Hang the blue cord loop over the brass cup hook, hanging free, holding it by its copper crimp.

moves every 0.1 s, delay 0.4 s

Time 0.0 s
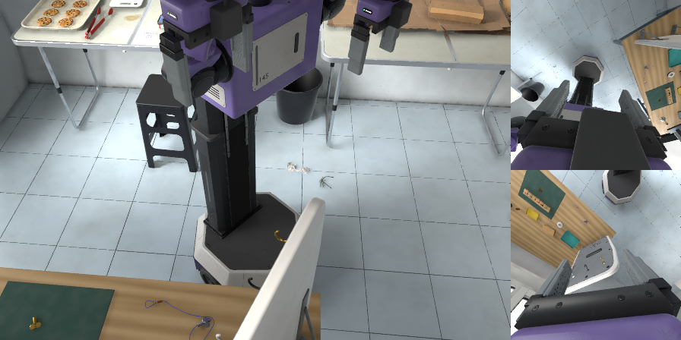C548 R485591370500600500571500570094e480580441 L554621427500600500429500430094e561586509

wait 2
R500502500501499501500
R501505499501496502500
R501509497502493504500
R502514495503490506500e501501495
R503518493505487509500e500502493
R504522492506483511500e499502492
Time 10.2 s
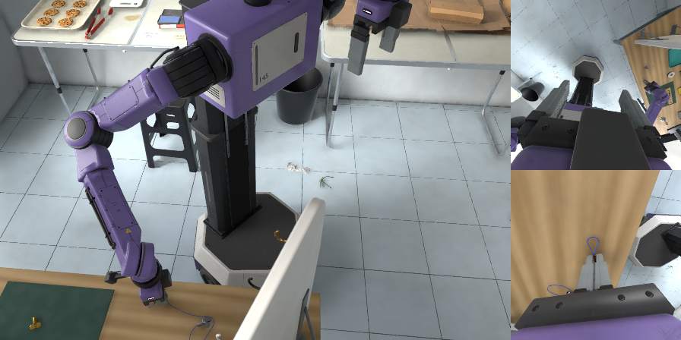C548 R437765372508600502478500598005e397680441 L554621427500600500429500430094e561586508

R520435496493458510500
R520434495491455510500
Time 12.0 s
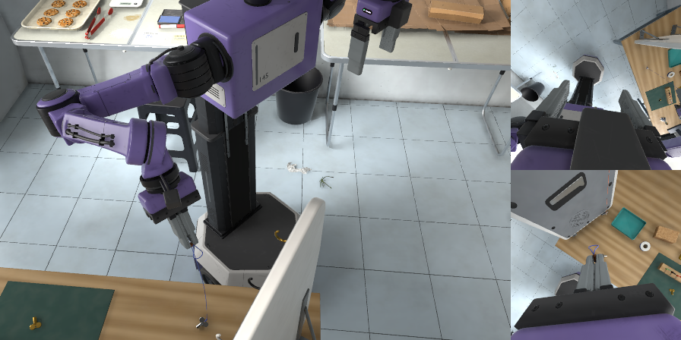C548 R466679361527589464420500440005e392657432 L554621427500600500429500430094e561586508

R532462494500492499500
R532466495
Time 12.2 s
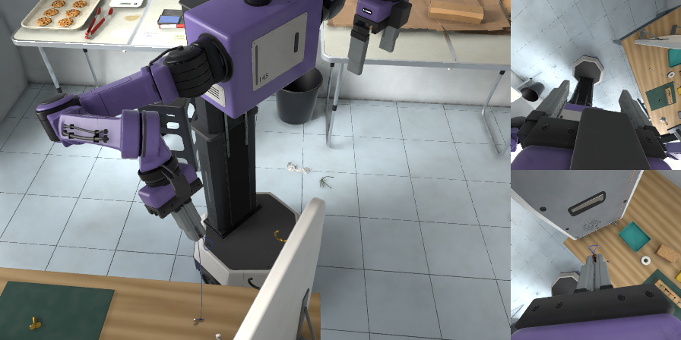C548 R471670359536587468433500426005e395656426 L554621427500600500429500430094e560586508

R530469495
R528474495
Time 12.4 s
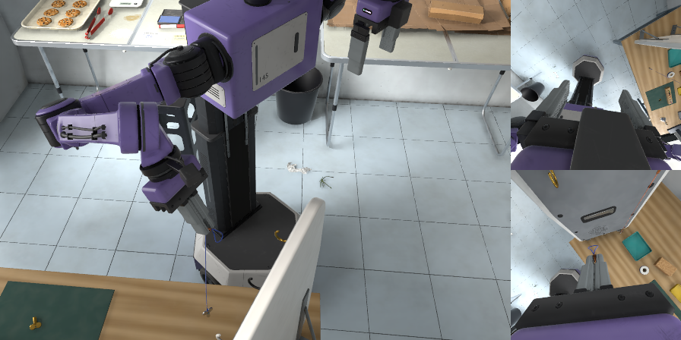C548 R477660357542587473446500416005e398653419 L554621427500600500429500430094e560586509

R524479496
R520485497
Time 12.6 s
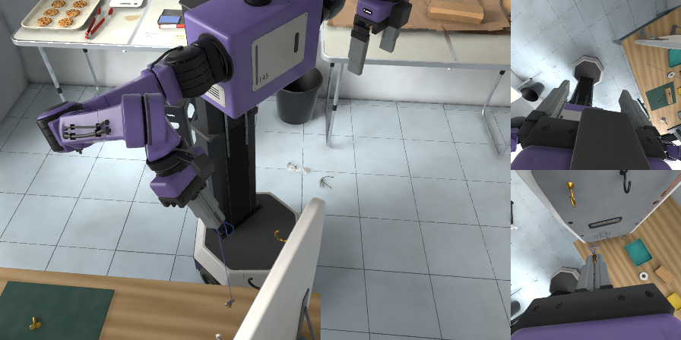C548 R483653356544587476452500413005e402650413 L554621427500600500429500430094e560586509

R515489497
hold
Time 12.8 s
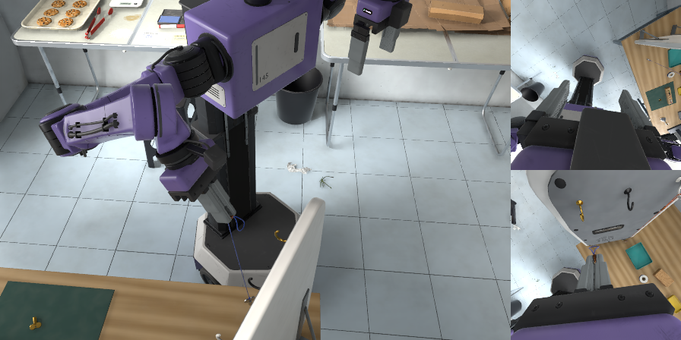C548 R486649355544587477452501412005e406648408 L554621427500600500429500430094e560586508

R504497499
hold
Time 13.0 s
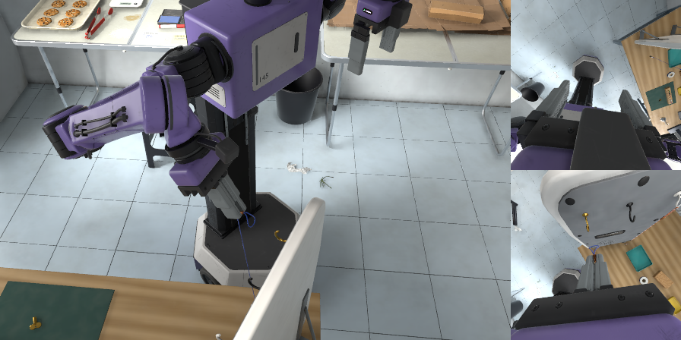C548 R491645355544587477452501412005e410645404 L554621427500600500429500430094e560586508

hold
hold
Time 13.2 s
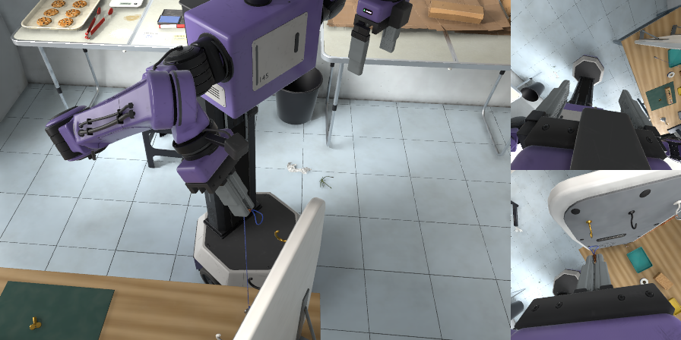C548 R494643354544587477452501412005e412644402 L554621427500600500429500430094e560586508

hold
hold
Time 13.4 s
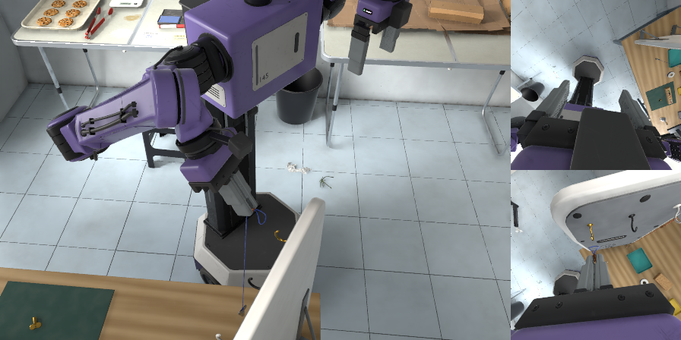C548 R495642354544586476452501412005e413644402 L554621427500600500429500430094e560586508

hold
R508500497500499501500
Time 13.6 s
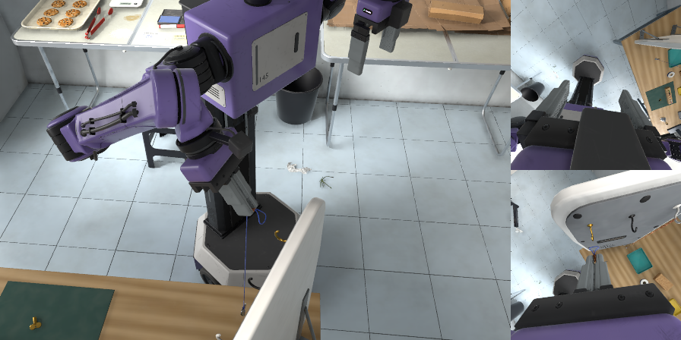C548 R495642354544586476452501412005e413644402 L554621427500600500429500430094e560586508

R516500494499498501500
R520501492
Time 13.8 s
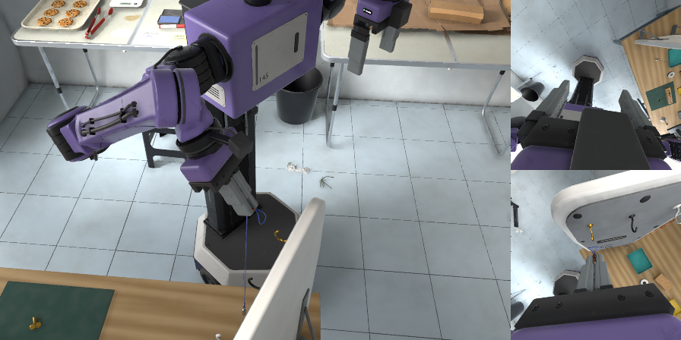C548 R496642354544586476452501412005e413644402 L554621427500600500429500430094e561586508

R519502492
R515504493
